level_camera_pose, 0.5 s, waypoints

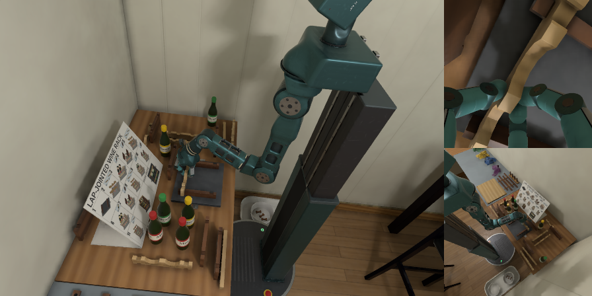R -59 968 786, 0 100 0, 100 0 -8, 5, tips 0 -21 152, 5 3 150, -5 3 150. Base. Camera 1026, 7 71 70, 100 -10 0
R485742447500600500600500492005t500500500i500500500m500500500 B500500500

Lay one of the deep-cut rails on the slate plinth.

R485743446500600500600500492006t500499500i501501500m499501500
